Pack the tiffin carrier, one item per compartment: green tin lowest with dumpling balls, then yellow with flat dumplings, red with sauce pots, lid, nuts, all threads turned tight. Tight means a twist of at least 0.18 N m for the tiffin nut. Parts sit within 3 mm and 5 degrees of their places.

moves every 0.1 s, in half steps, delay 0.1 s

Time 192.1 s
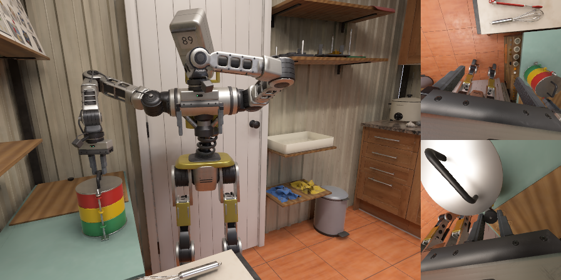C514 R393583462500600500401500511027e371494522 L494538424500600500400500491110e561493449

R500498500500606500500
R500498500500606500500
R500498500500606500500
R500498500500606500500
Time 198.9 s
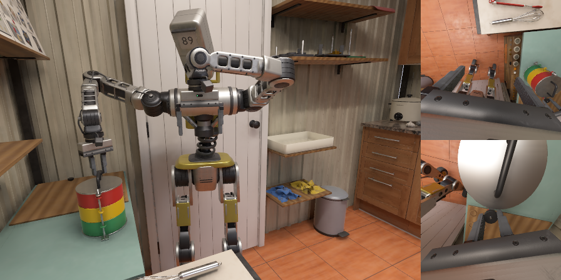C514 R393583462500600500427500431027e371494522 L494538424500600500400500491110e561493449

R500500500502604501500
R500500500500606500500
R500500500500606500500
R500500500500604500500
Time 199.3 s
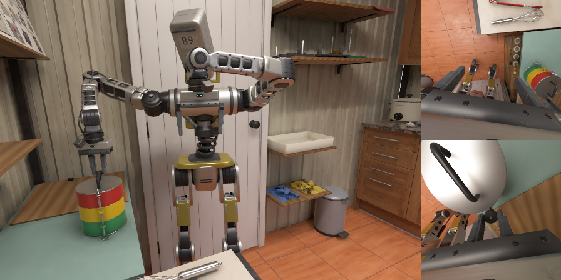C514 R393583462500600500400500503027e371494522 L494538424500600500400500491110e561493449

R500500500500604500500e499502502
R500498500500606500500
R500498500500606500500
R500498500502604501500
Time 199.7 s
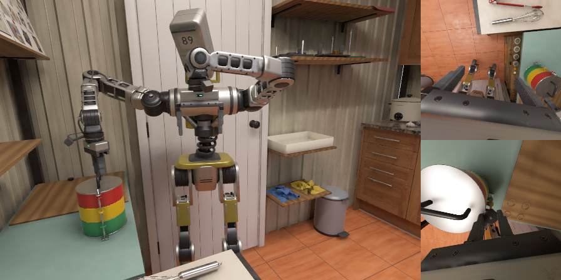C514 R393583462500600500439500579027e371493522 L494538424500600500400500491110e561493449

R500498500502604501500
R500498500500606500500
R500498500500606500500e501502503
R500498500500604500500
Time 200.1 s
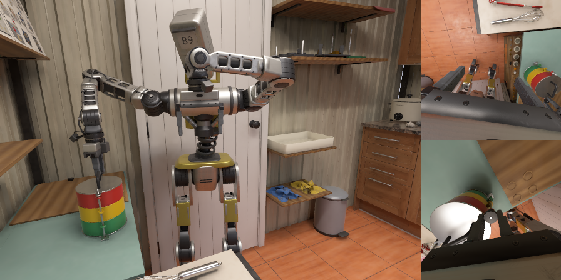C514 R393583462500600500503500600027e371492521 L494538424500600500400500491110e561493449

R500498500500604500500
R500498500500598500500
R500498500502562501500
R500498500500522500510
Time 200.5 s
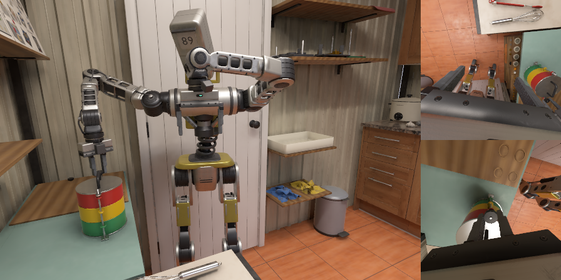C514 R393583462500600500571500570027e371492521 L494538424500600500400500491110e561493449

R500498500500504500509
hold
hold
R500502500500496500500
